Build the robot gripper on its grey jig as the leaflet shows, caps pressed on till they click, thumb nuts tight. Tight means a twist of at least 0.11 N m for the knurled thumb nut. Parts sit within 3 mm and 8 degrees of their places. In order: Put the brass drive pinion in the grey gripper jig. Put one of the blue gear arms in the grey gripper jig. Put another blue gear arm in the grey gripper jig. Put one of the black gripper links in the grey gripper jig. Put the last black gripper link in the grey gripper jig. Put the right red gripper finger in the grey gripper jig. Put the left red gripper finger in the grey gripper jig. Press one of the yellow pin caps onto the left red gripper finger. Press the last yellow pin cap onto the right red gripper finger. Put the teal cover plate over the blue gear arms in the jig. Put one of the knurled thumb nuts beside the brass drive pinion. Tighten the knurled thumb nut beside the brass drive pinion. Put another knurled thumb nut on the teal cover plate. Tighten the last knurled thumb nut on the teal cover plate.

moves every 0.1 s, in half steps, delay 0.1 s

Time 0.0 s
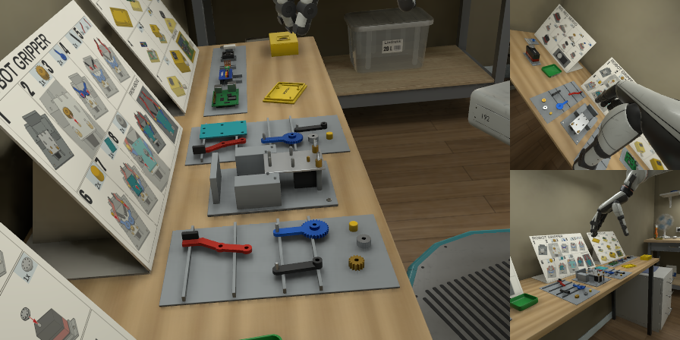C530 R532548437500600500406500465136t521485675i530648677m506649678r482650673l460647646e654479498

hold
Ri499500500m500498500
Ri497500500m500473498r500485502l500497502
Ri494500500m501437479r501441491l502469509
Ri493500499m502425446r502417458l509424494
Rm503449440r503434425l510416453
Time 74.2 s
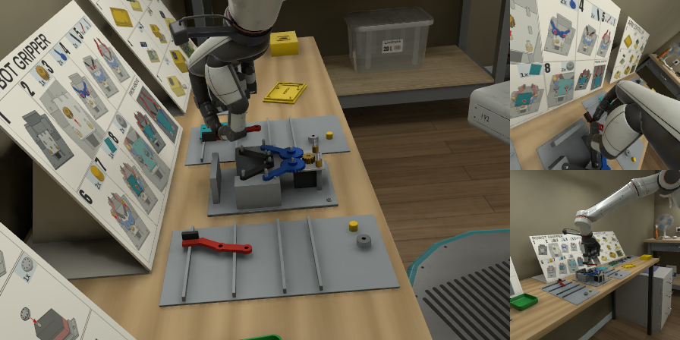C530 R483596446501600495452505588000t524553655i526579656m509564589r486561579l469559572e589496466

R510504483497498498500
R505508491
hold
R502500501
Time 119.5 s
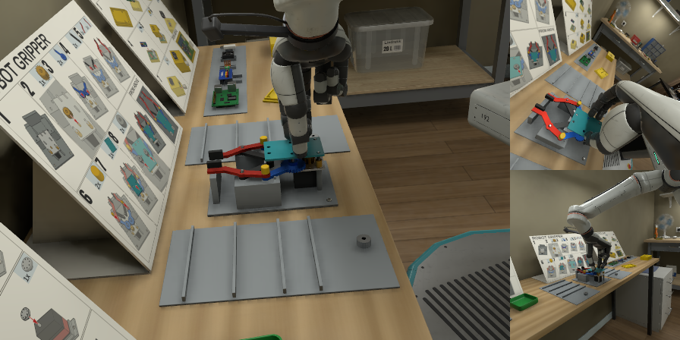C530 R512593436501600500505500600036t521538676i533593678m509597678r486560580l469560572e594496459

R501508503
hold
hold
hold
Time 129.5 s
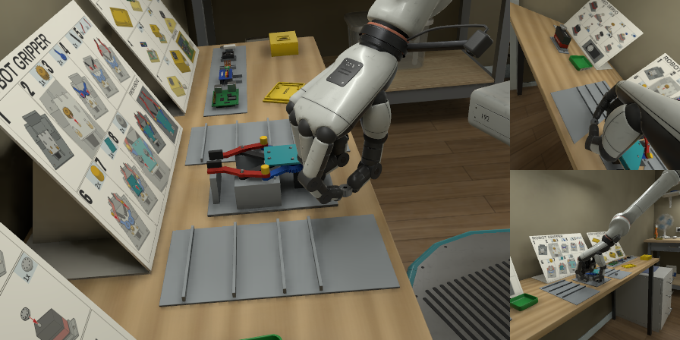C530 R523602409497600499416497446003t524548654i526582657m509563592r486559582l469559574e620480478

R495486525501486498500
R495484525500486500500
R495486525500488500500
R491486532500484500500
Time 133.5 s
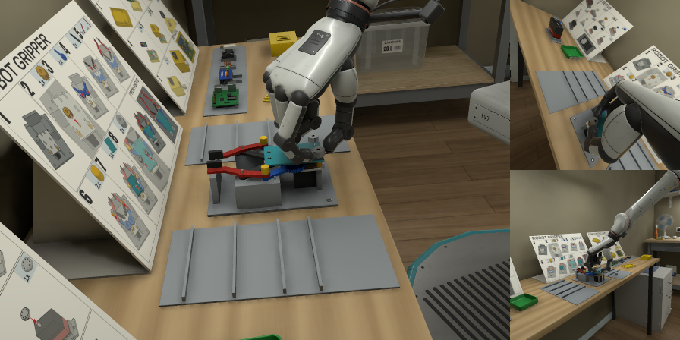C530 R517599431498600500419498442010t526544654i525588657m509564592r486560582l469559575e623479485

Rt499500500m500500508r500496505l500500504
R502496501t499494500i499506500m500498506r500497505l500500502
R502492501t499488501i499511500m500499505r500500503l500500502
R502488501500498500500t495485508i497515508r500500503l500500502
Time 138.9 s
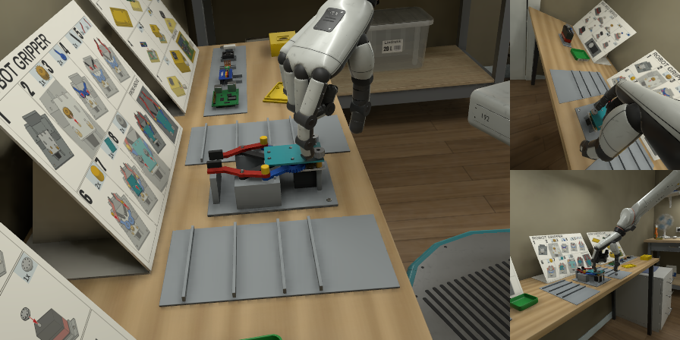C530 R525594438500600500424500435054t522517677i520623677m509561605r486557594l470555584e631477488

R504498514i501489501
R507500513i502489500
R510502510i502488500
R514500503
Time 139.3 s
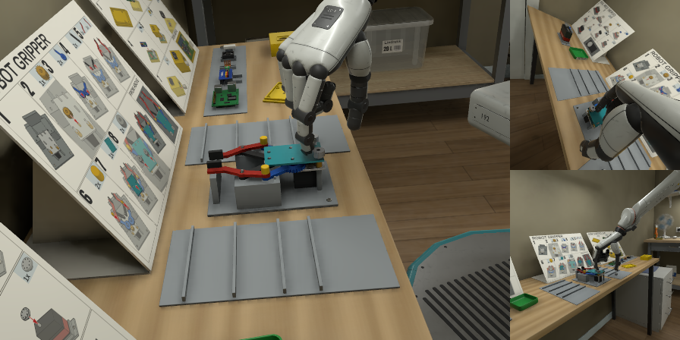C530 R525594440500600500424500435051t522517677i520618678m509561605r486557594l470555584e632477489

R516500500i503492500
R515500497i502497500
R516500493i502499500
R517500489
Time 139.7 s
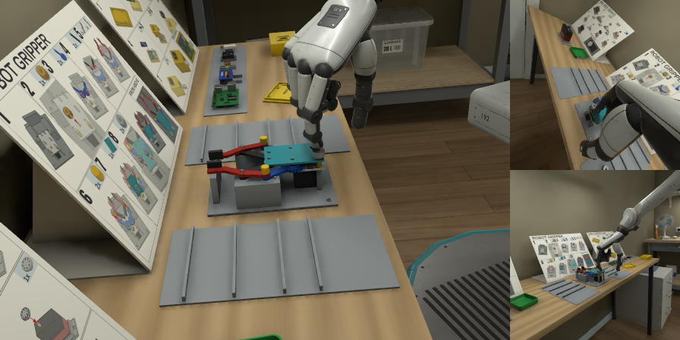C530 R527594441500600500423500436047t522517677i520611678m509561605r486557594l470555584e634477489

R517500486i504500500
R516500484
R502498501500500500500i505503501
R493498508500498500500i503507501
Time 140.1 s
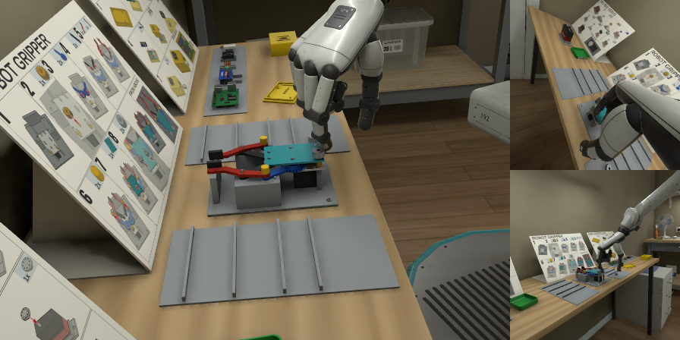C530 R529594440500600500422500437045t522518677i523606677m509561605r486557594l470555584e635477490

Ri500509501
Ri499510501
Ri499511501
Ri498512500
R497500498500498500500i498513500
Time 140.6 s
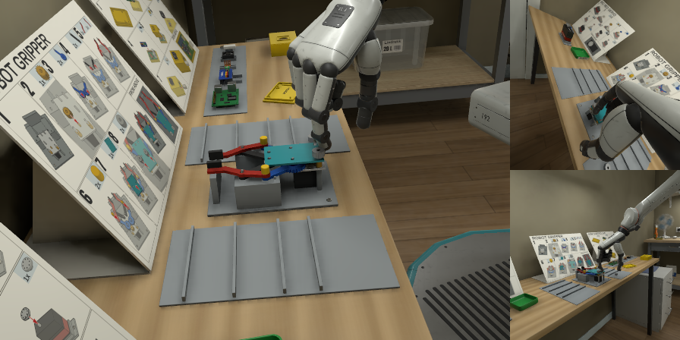C530 R529594441500600500423500436046t522518677i524608678m509561605r486557594l470555584e635477489

R498500495500496500500i498515500
R499500490i498516500
R501500487i498517500
R502500485i499519500
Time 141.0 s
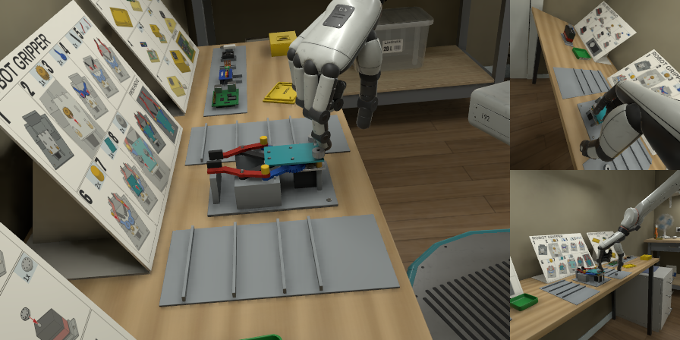C530 R529594441500600500424500435046t522518677i522608678m509561605r486557594l470555584e635477489

R501500482i499521499
R499498481499498502500i500522499
R498500483i500524499
R495498484i500526499
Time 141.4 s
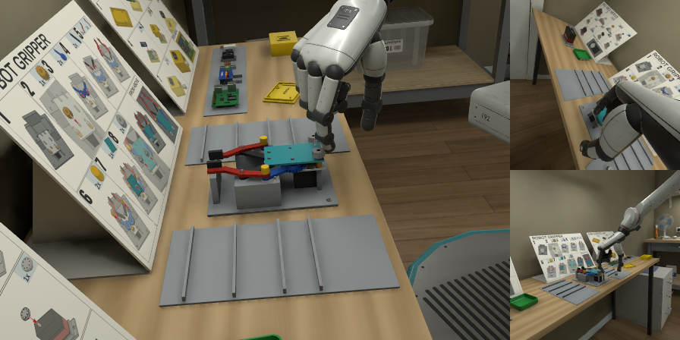C530 R530594438500600500424500435045t522518677i521607677m509561605r486557594l470555584e636477490

R490498485i500528499
R483498490500498500500i498528499
R482498499
R489500503i499488501
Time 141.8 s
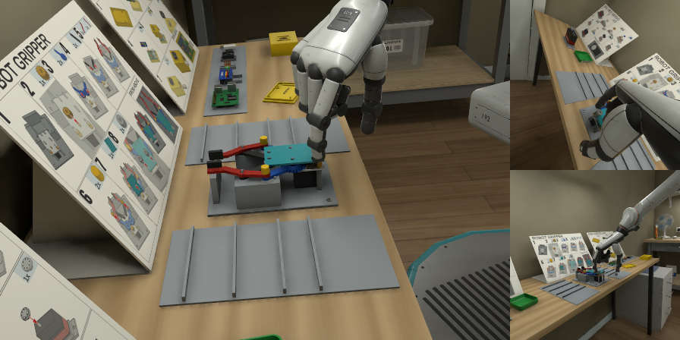C530 R529594435499600500425500434059t522517677i522634677m509561605r486557594l470555584e634477489

R491498504i500481502
R492498507i501484501
R492500510i501489500
R493500512i500489500
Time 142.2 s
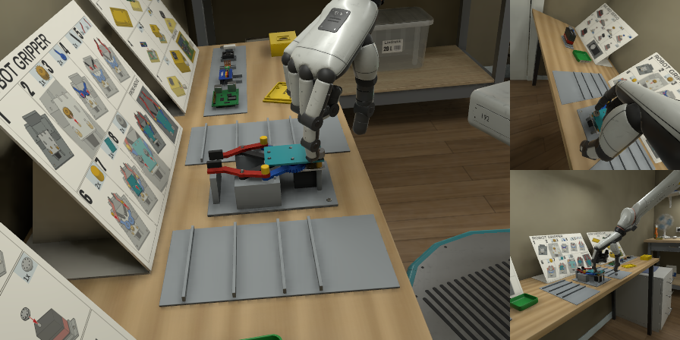C530 R526594436500600500425500434054t522517677i521623678m509561605r486557594l470555584e632477488

R497500514i500488500
R501500514i500487500
R503500515i500486500
R506502515i501485500
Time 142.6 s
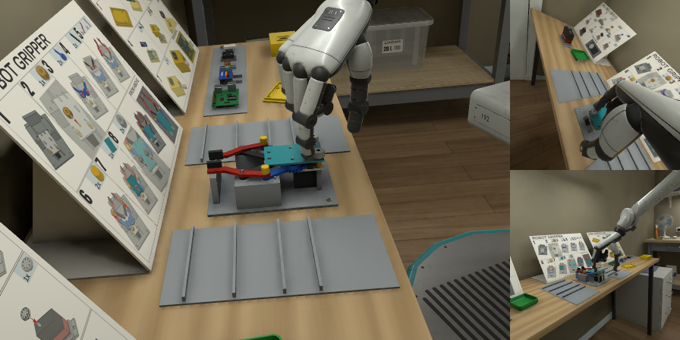C530 R524594438499600500425499434053t522517677i521621678m509561605r486557594l470555584e631477488

R512502511i502486499
R517502507i502489499
R517502503
R515502497i502499500
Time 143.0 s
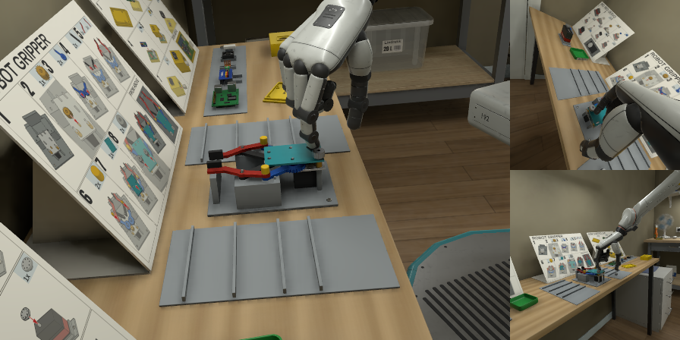C530 R525594441499600500424499435046t522518677i521608677m509561605r486557594l470555584e633477489

R515500494i501502501
R514500492i502504501
R513500489i501507501
R510500490i501509501
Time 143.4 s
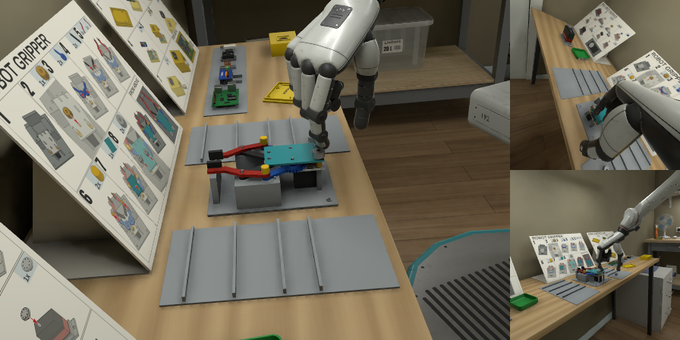C530 R528594440499600500424499435044t522518677i522605677m509561605r486557594l470555584e635477489

R508498490i500510501
R505498487i500511501
R502498485i500513500
R499498486i500515500
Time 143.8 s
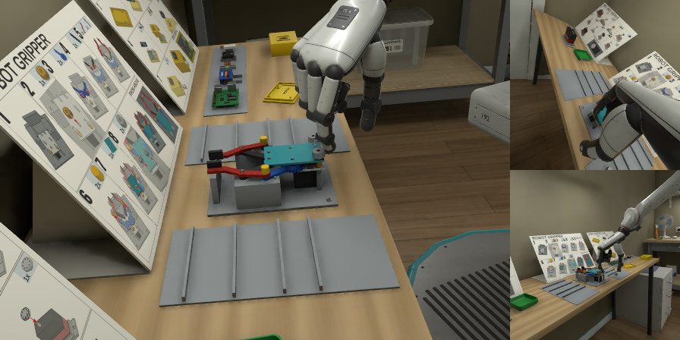C530 R530594438500600500425500434045t522518677i522606678m509561605r486557594l470555584e636477490

R493500487i499516500
R490498490i498517500
R486498497i498515500
R484498500i497510499
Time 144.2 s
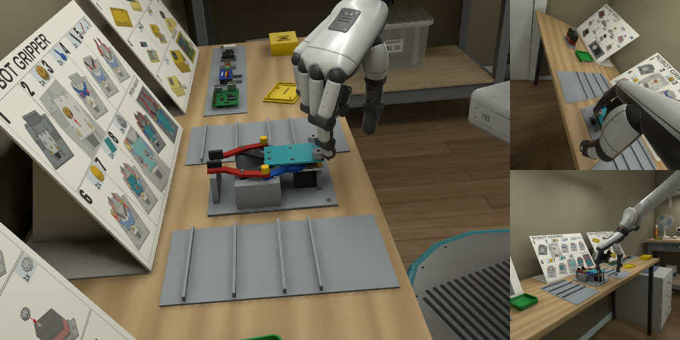C530 R530594435500600500425500434049t522518677i523616678m509561605r486557594l470555584e634477489

R485500506
R491500509i498498500
R493498508i499495501
R493498508i500493501
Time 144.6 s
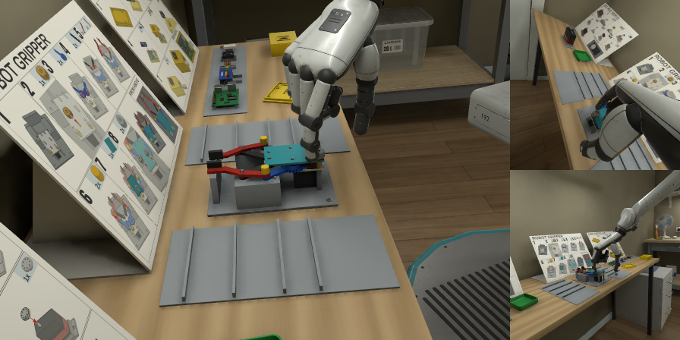C530 R526594436500600500425500434055t522517677i520626677m509561605r486557594l470555584e632477488

R494500510i500492500
R497500514i501491500
R499500513i501490500
R502500513i501489500
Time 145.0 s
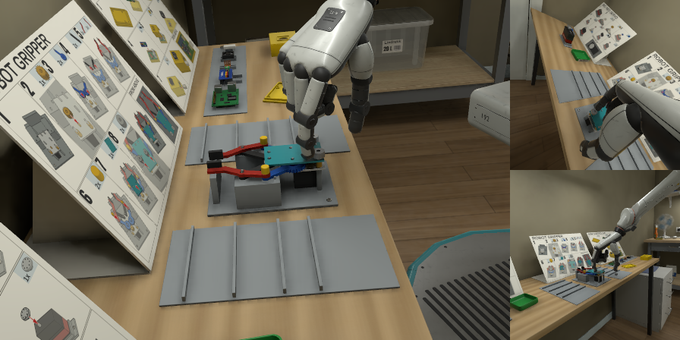C530 R525594438500600500425499434053t522517677i520623678m509561605r486557594l470555584e631477488

R507500513i501488500
R510502510i502488500
R515502506i502489500
R516502504i502489500
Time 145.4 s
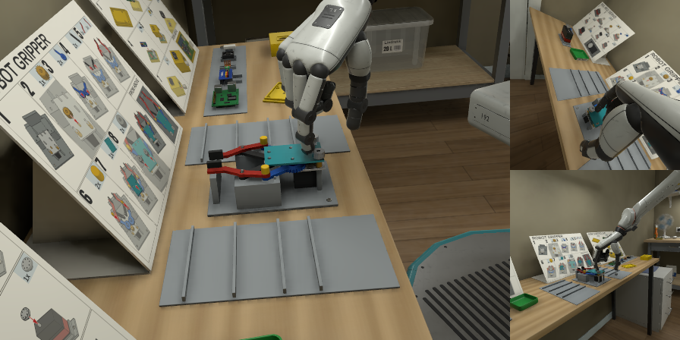C530 R525594440499600500425499434051t522517677i520618678m509561605r486557594l470555584e632477489

hold
Ri503494500
Ri502499500
Ri502501500
R506502497i502502500
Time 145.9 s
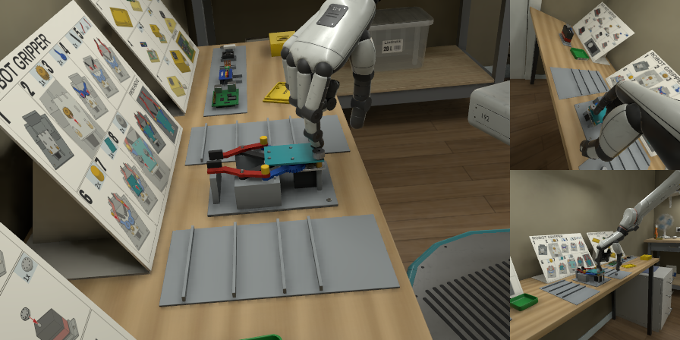C530 R526594441499600500424499435046t522518677i521608678m509561605r486557594l470555584e634477489

R510504494i502504501
R514504492i502505501
R517504489i502505501
R518504485i503506500
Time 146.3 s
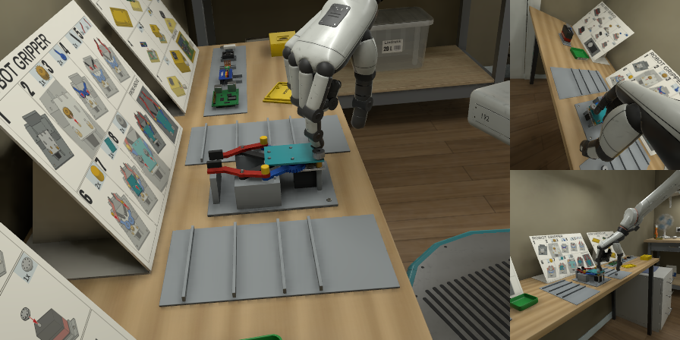C530 R527594441499600500424499435047t522518677i520610678m509561605r486557594l470555584e634477489

R517504482
R500498500500500500500i505506501
Ri506507501
hold
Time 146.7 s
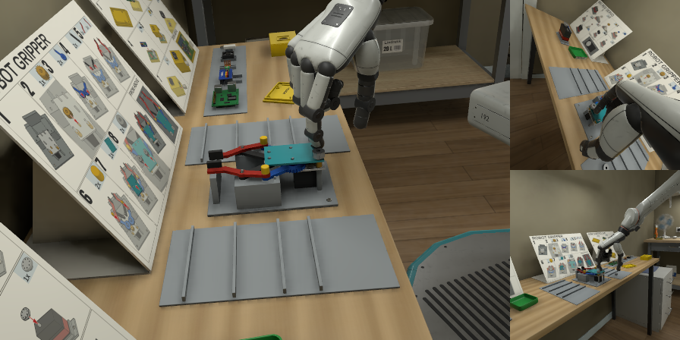C530 R527594442498600500422498437048t522518677i522612678m509561605r486557594l470555584e636477490

Ri503507500
hold
Ri503508500
Rt500503499i500500495
R504496497t500507494i500493485
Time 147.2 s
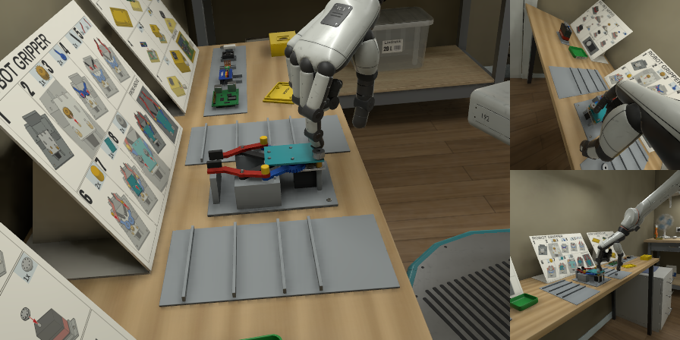C530 R527594442498600500422499437048t522518677i522613677m509561605r486557594l470555584e635477490

R503488504t501511485i501488480
R501478507t501509483i502488486
R497474501500496500500t500502491i502489494
R490484485498490499500t501504492i501491499
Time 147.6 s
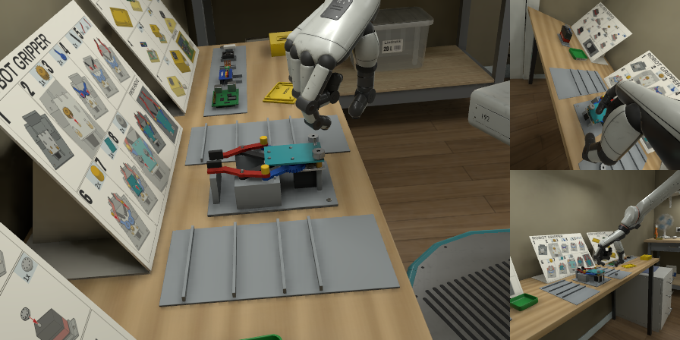C530 R527591442498600500423498436028t523530660i524598657m509561605r486557594l470555584e637477490

R479496472497482501500t501509495
R471504466497476501500t502511496
R472506464497474501500t500504500
R473510467497478501500t500498499i501497499m500500499r500500499l500500499
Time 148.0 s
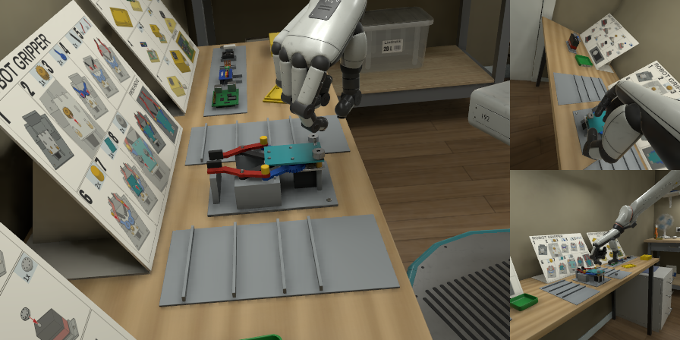C530 R522590436498600499434498425016t524539655i524591657m509561605r486557594l470555584e630477488

R477512471496482500500t500499500i500499500m500501500r499500500l500500501
R484510480496486500500l500500501
R491506488497492501500t501504499i500498499m500500499r500501499l500500499
Rt501504500i500501500m500500501r501500500l501500500
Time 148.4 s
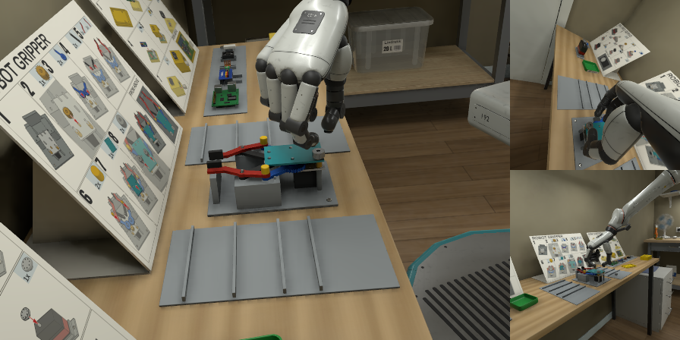C530 R518592430498600497444497417016t524538655i525590656m509562605r485557594l470556585e620479486

R500500500t500503500
R502498501497500501500r500500501
Rt500502500i500498500
Rt500501500i500499500
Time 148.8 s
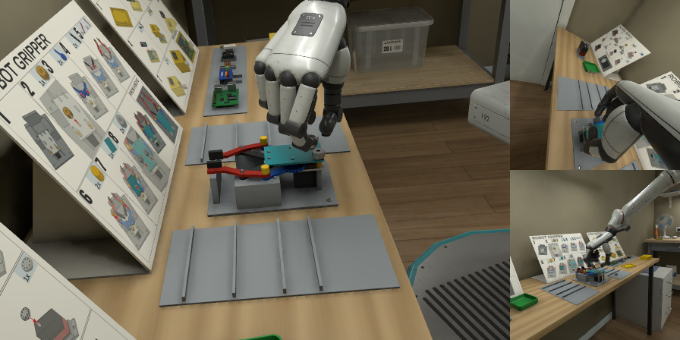C530 R518593429498600496444496417013t524542655i525591656m509562606r486557594l470555584e619479485

Rt500503499i500496499m500500496r500501497l500500497
Rt500499500i500499500m499500500r499500500l500500501
Rt500502499i500498499m500500499r500500499l500500499
Rt500501501i500500501m500500502r500500501l500500502
Rt500501500i500499500m500500501l501500500
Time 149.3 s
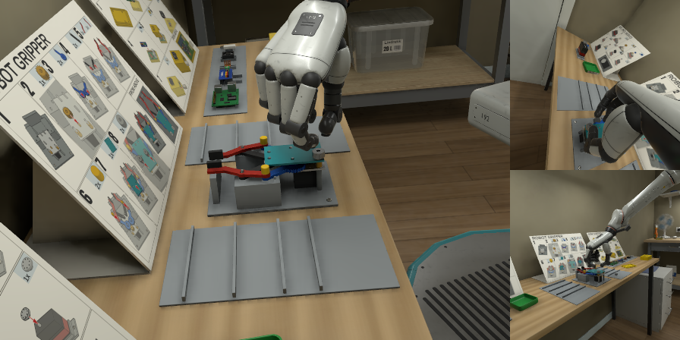C530 R518593429498600496444496417009t524544654i525588656m509562604r486557593l470556584e619479485

Rt500502499i500496499m500500496r500501496l500501497
Rt499500500i499500500m500500501r500500501l500500501
Rt500500501i500501501l500500502
Rt500499501i500502501
hold
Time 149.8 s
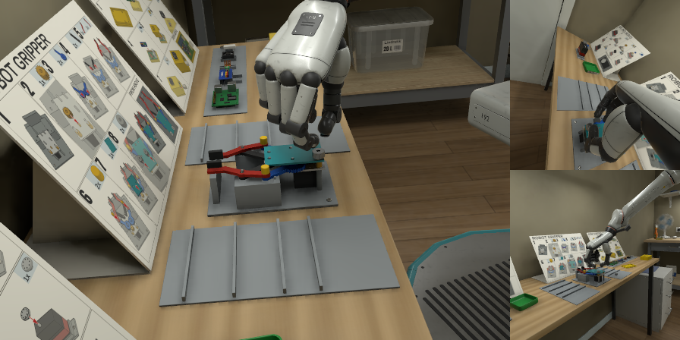C530 R518593429498600496444496417008t524545654i525588657m509561605r486557594l470556584e619479485

R499506502
R498512503
R500518504502500501500
R500520504
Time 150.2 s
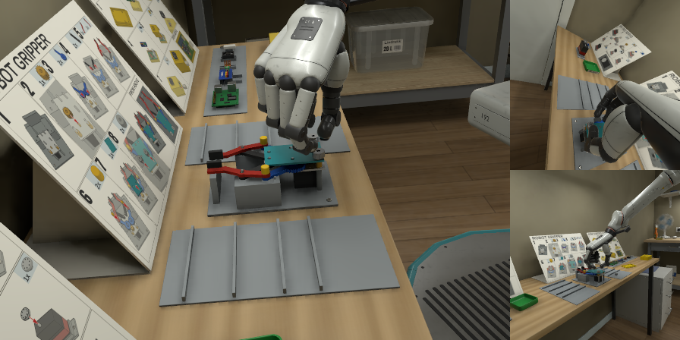C530 R517594430498600496444496417009t524545655i525589657m509561606r486557594l470556585e618480485

R501518503
R501512503
R501508503
hold
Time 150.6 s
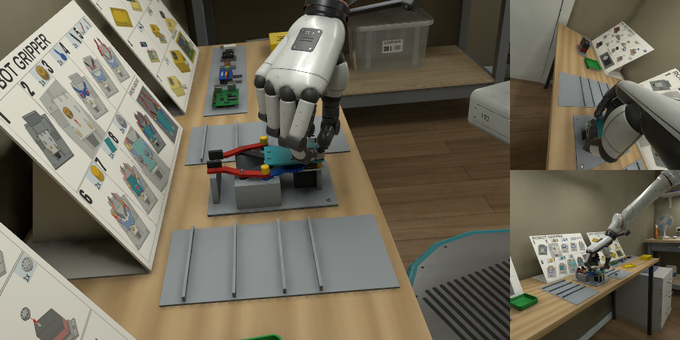C530 R517598430498600497445496417009t524545655i525589657m509561606r486557594l470556585e616480485

R502502501
hold
Rt500506500i500494500
hold
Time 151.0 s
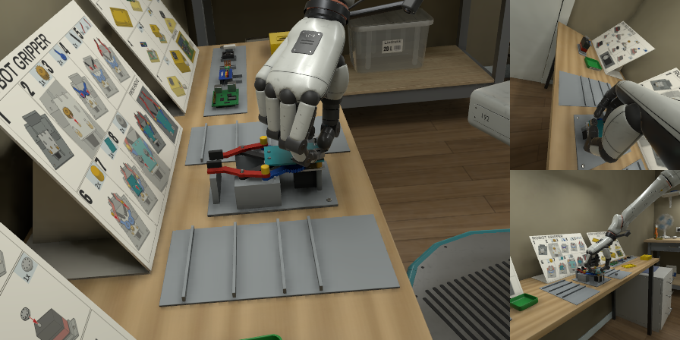C530 R517599430498600497445496417009t524545655i525589657m509561606r486557594l470556585e616480484

Ri500494500
Rt500498500i501494500
Rt501501498i501496498m500500499r500500499l501500499
Rt501509495i502490494m500500496r500500496l501500497
Rt502517492i503485490m500499495l501500496
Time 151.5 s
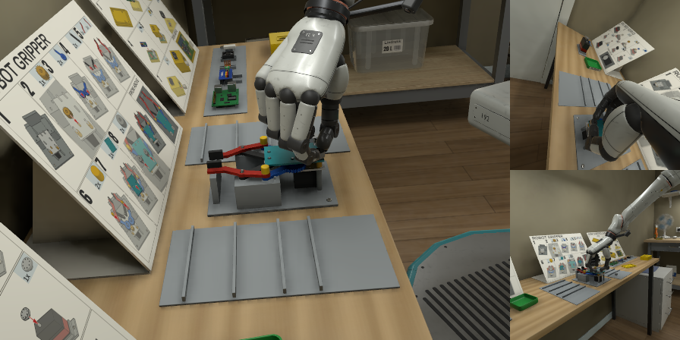C530 R517599430498600497444496417003t524547655i526582658m509561605r486557594l470556585e616480484

Rt502517492i503484491m500500495r500500496l501500496
Rt502518492i503483491m500500495r500500496l501501496
Rm500500495r500500496
Rm500500496r500501496l500501497
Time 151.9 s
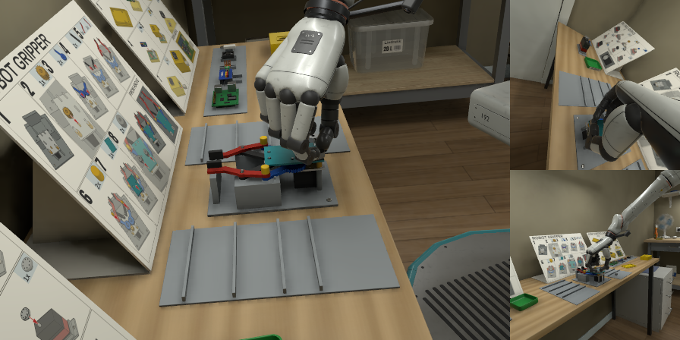C530 R517599430498600497444496417001t524549654i526581656m509561599r486557588l470556580e616480484

Rm500500496r500501496l500501497
Rm500500496r499501496l500501497
R501498503500508500500m500501496r499501496l500501497
R501500503500524500500
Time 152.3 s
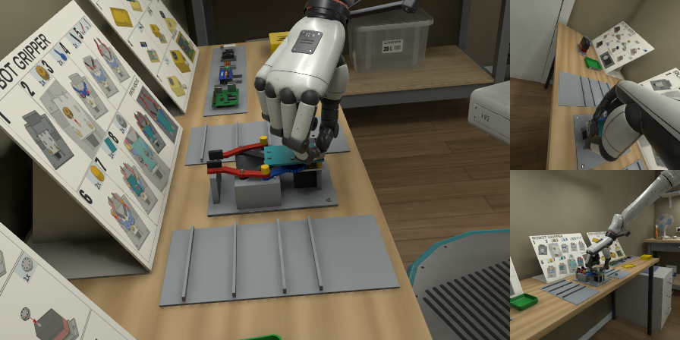C530 R517599430498600497444496417001t524549654i526581657m509561593r486558583l470558575e616480484

R501500503499534502500t503518491m500502498r500502498l500501498
R501500503499538502500
R501500503500536500500
R501500503502530501500r499502499
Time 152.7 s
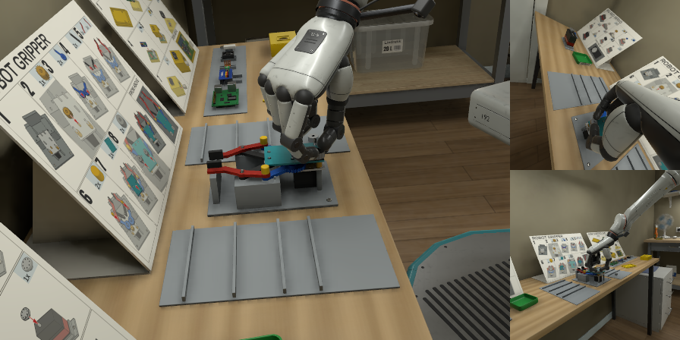C530 R517599430497600497427496432002t523549654i526581657m509564590r486560580l469559573e620479485

R501500503502526501500
R501500503502524501500
R501500503500522500500
R501500503500520500500
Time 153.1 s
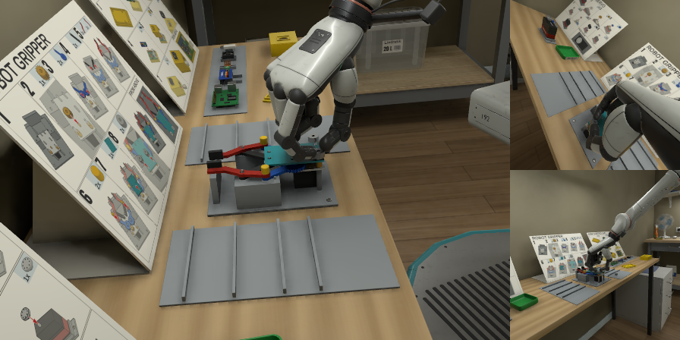C530 R517599431497600498414496449002t523549654i526581657m509564590r485561580l469559572e624478485

R501500503500518500500
R501500503500518500500
R501500503500520500500
R501500503500520500500
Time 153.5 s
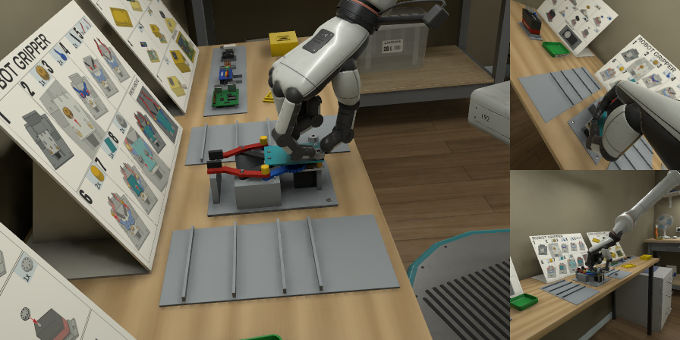C530 R517599431497600498408496462002t523549654i526581657m509564590r485561580l469559572e625478484

R501500503500520500500
R501500503502524501500
R501500503502528501500
R501500503500532500500
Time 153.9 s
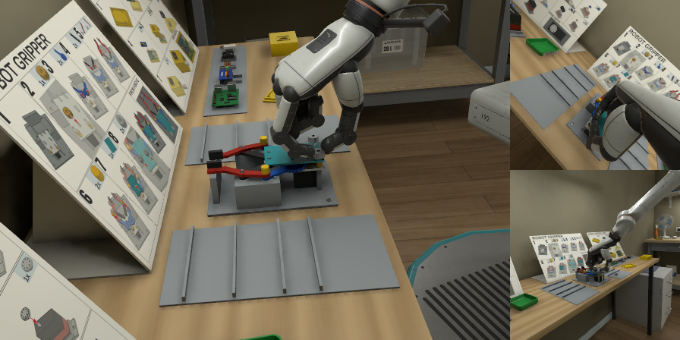C530 R517599431496600499403496477002t523549654i526581657m509564590r485561580l469559572e626478484

R501500503500536500500
R501500503500538500500
R501500503500538500500
R501500503502538501500
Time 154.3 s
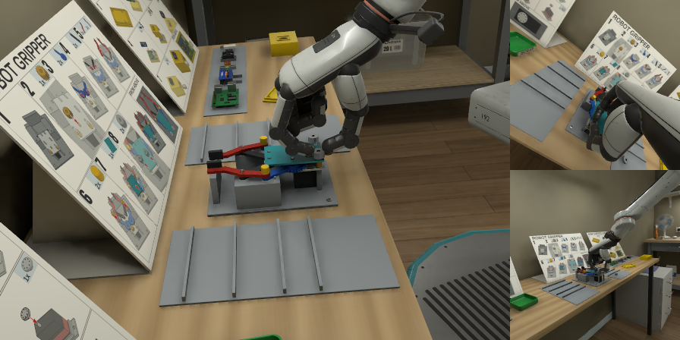C530 R518599431496600499400496502002t522549654i526581656m509564590r485561580l469559572e625478482

R502500501503538499500t506519490
R502500501501538498500
R502502501501538498500
R502502501501538498500
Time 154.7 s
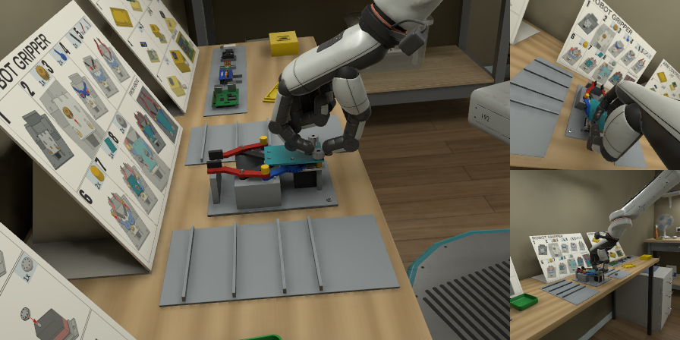C530 R518599432496600501405496530002t521549655i526580656m509564590r485561580l469559572e622479478

R503502499501538498500t508519490i503485492
R503502499500532500500
R503502499501522498500
R501502498499516497500
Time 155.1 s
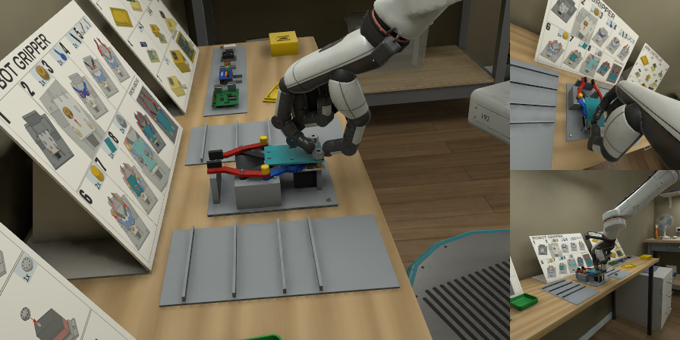C530 R518599432496600502416496554001t520549655i526580656m509564590r485561580l469559572e618481473

R500502500499514497500t510520490
R501502498501514498500
R502498501500498500500
hold
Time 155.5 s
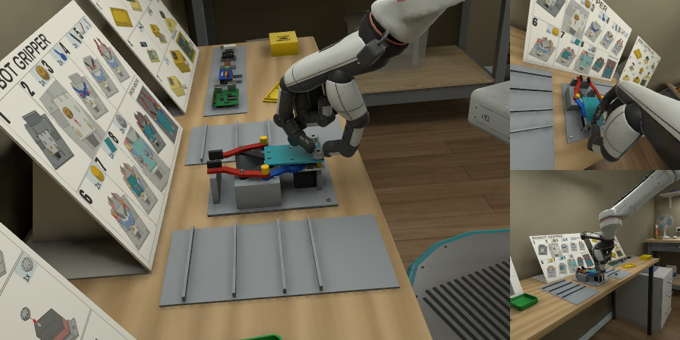C530 R518599432497600502422496563001t520549655i526580656m509564590r485561580l469559572e615482470

R499500502
hold
Ri502486492
R499498502500500500500
hold
